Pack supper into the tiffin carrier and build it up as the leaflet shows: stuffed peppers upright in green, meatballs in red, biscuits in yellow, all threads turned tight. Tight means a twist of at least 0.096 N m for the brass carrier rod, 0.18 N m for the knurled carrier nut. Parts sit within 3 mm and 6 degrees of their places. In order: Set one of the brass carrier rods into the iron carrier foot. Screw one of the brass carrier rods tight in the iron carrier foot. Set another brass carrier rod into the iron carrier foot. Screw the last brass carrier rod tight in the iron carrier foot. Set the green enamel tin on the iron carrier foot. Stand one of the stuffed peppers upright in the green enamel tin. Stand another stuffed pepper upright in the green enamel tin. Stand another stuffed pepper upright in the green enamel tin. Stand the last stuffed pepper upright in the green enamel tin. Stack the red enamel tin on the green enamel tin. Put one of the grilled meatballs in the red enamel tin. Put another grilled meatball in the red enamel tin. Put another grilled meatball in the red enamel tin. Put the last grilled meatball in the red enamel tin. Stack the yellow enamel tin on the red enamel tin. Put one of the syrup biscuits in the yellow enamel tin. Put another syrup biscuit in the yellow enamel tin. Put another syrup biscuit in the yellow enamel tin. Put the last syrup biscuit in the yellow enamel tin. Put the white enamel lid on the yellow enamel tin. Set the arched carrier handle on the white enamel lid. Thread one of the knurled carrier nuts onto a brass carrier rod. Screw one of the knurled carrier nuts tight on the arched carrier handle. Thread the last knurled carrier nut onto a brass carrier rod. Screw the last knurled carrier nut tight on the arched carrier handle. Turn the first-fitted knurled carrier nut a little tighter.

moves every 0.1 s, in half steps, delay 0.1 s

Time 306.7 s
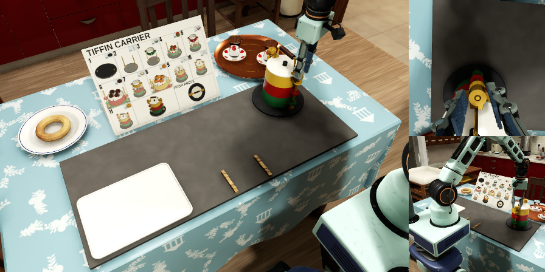C549 R575655450500600500442499418033e589534380

R501500504502400500488
R500500500502482500500
R499500496500570500500
R496500497500608500500
R496500497500616500500
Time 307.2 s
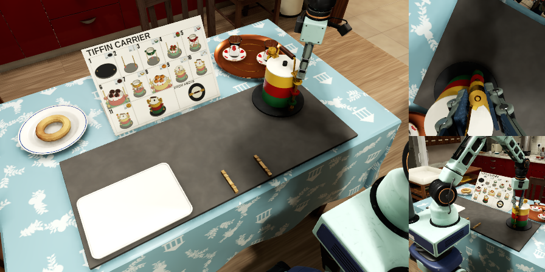C549 R576655450500600500456500410026e593534380

R496500497500614500494
R494500497500614502500
R494500499500614502500
R494500501500612502500
R494500501500614500500
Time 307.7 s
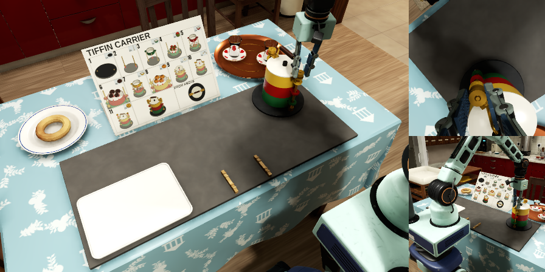C549 R574655450500600500400500498026e584534378

R494500501500598500510
R498500502500518500507
R502500500500430500500
R508500499500392500500
R506500499500388500500
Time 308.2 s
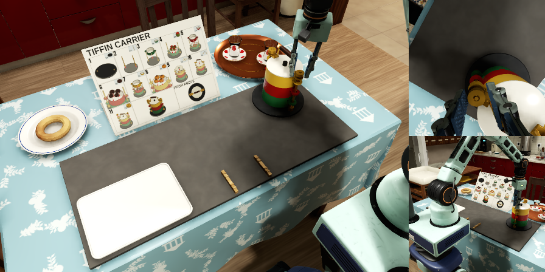C549 R574655450500600500401500513033e580534378

R504500501500386500500
R506500503500386500500
R506500503500386500500
R504500503500386498500
R501500504500386498500
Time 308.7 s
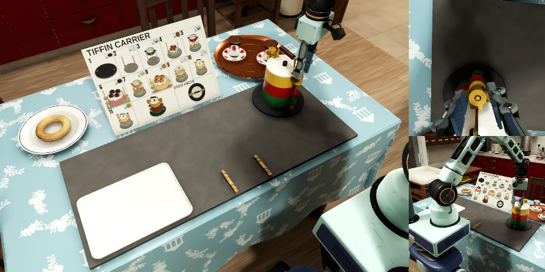C549 R575655450500600500443500418033e590534380

R501500504500396500500
R501500504500436500500
R500500502500478500500
hold
hold
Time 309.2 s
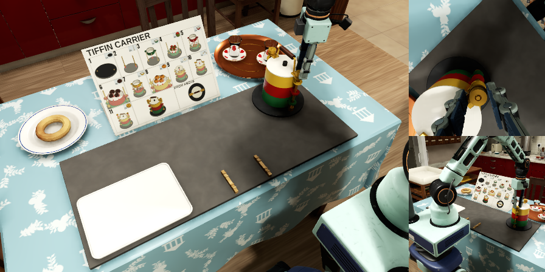C549 R575655451500600500502500400033e596535381

R501500496500550500487
R499500494500598502500
R497500495502614500500
R497500495500616500500e460496487
R497500495500614502500
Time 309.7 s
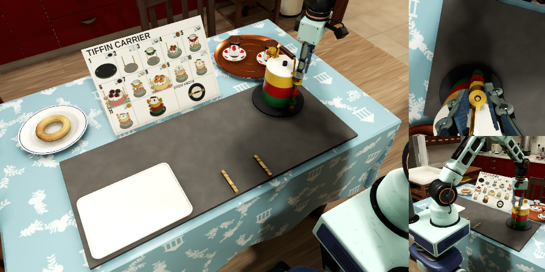C549 R575655450500600500446500416026e591534380

R496500497500614502500
R494500497498616500500
R494500499498614500500
R494500501500612500500
R496500501500598500510
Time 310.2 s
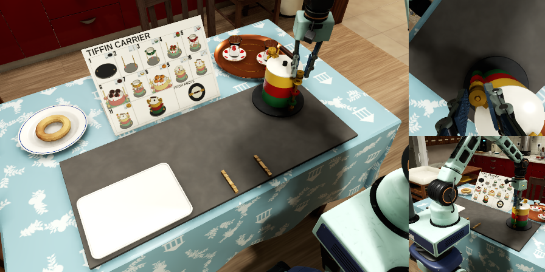C549 R574655450500600500400500509026e581534378

R498500500500518500507
R502500498500432500500
R504500499500392500500
R504500501500384500500
R506500501500386500500
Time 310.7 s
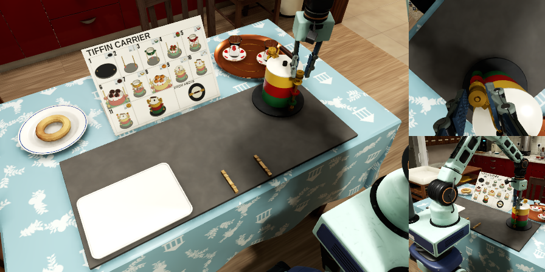C549 R574656449500600500400500492033e582534378

R506500503500384500500
R506500503500388500500
R503500505500388500500
R503500505500386500500
R501500504500402500488
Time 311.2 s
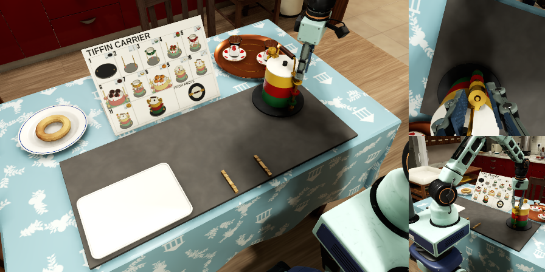C549 R575656450500600500451500413033e591534380

R500500502502482500500
R498500498500568500500
R497500495500608500500
R497500495500614500500
R494500497500614502495
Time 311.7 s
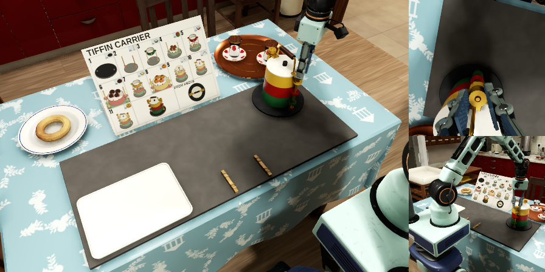C549 R575656450500600500437500422026e591534380

R494500497500616502500
R494500499500614500500
R494500499500612500500
R494500501500614502500
R496500501500600502510
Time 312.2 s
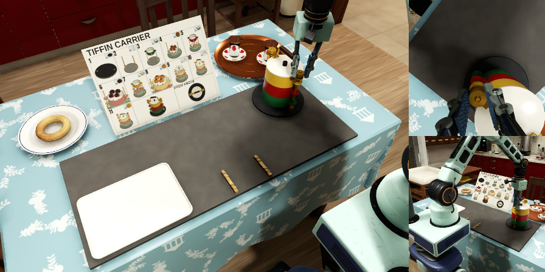C549 R574656449500600500402500519025e582534378

R498500502500518500507
R502500498500432500500
R508500499500392500500
R508500499500384500500
R504500501500388500500
